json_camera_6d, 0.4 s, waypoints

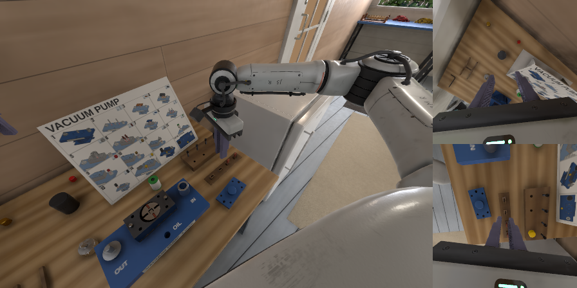R 16 28 544, 0 70 71, -53 -61 59, 18. L -454 -7 317, 0 70 72, -1 -72 70, 54. Base. Camera 1310, 0 -70 -72
{"right": {"position": [0.016, 0.028, 0.544], "rotation": [-0.848, 0.376, -0.373, -0.530, -0.608, 0.592], "gripper": 0.018}, "left": {"position": [-0.454, -0.007, 0.317], "rotation": [-1.000, 0.010, -0.006, -0.012, -0.719, 0.695], "gripper": 0.054}, "base": [0.000, 0.000, 0.000]}

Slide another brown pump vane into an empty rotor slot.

{"right": {"position": [0.047, 0.034, 0.608], "rotation": [-0.691, 0.518, -0.505, -0.723, -0.497, 0.479], "gripper": 0.018}, "left": {"position": [-0.454, -0.007, 0.316], "rotation": [-1.000, 0.010, -0.007, -0.012, -0.719, 0.695], "gripper": 0.054}, "base": [0.000, 0.000, 0.000]}
